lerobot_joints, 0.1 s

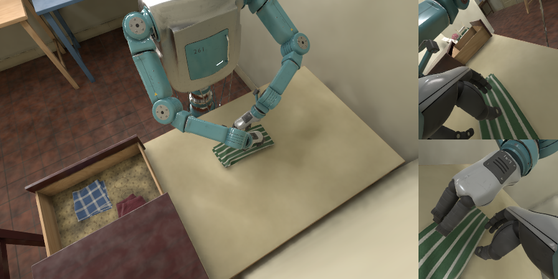R joints 53 9 -53 63 71 -69 -55, 502 1 76, 0 0 -100, 2 100 0, 48, tips 15 15 124, 21 78 126, 4 78 125. L joints 58 24 -77 90 77 -55 -36, 417 3 75, 0 0 -100, 1 100 0, 48, tips 15 -15 124, 21 -78 126, 4 -78 126. Torso joints 369. Base. Camera 820 -355 1005, -42 20 -89, 49 87 -3
{"right_j1.pos": 53.4, "right_j2.pos": 9.4, "right_j3.pos": -53.2, "right_j4.pos": 63.4, "right_j5.pos": 71.4, "right_j6.pos": -68.6, "right_j7.pos": -54.9, "right_grip.pos": 50, "right_thumb_x.pos": 15.1, "right_thumb_y.pos": 15.4, "right_thumb_z.pos": 124.3, "right_index_x.pos": 21.1, "right_index_y.pos": 78.3, "right_index_z.pos": 125.5, "right_middle_x.pos": 3.7, "right_middle_y.pos": 77.9, "right_middle_z.pos": 125.3, "left_j1.pos": 57.9, "left_j2.pos": 24.4, "left_j3.pos": -76.7, "left_j4.pos": 89.7, "left_j5.pos": 77.3, "left_j6.pos": -55.1, "left_j7.pos": -35.5, "left_grip.pos": 50, "left_thumb_x.pos": 15.1, "left_thumb_y.pos": -15.3, "left_thumb_z.pos": 124.4, "left_index_x.pos": 20.9, "left_index_y.pos": -78.1, "left_index_z.pos": 125.7, "left_middle_x.pos": 3.8, "left_middle_y.pos": -78.2, "left_middle_z.pos": 125.7, "t1.pos": 369.0, "forward.pos": 0.0, "left.pos": 0.0, "turn_left.pos": 0.0}

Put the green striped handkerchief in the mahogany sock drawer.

{"right_j1.pos": 53.2, "right_j2.pos": 9.2, "right_j3.pos": -53.2, "right_j4.pos": 62.8, "right_j5.pos": 71.4, "right_j6.pos": -68.2, "right_j7.pos": -55.3, "right_grip.pos": 50, "right_thumb_x.pos": 15.3, "right_thumb_y.pos": 15.2, "right_thumb_z.pos": 124.3, "right_index_x.pos": 21.1, "right_index_y.pos": 78.4, "right_index_z.pos": 125.5, "right_middle_x.pos": 3.7, "right_middle_y.pos": 78.0, "right_middle_z.pos": 125.2, "left_j1.pos": 57.6, "left_j2.pos": 24.4, "left_j3.pos": -76.7, "left_j4.pos": 89.3, "left_j5.pos": 77.1, "left_j6.pos": -54.8, "left_j7.pos": -35.9, "left_grip.pos": 50, "left_thumb_x.pos": 15.2, "left_thumb_y.pos": -15.1, "left_thumb_z.pos": 124.4, "left_index_x.pos": 20.8, "left_index_y.pos": -78.2, "left_index_z.pos": 125.7, "left_middle_x.pos": 3.8, "left_middle_y.pos": -78.2, "left_middle_z.pos": 125.7, "t1.pos": 369.0, "forward.pos": 0.1, "left.pos": 0.2, "turn_left.pos": 0.0}
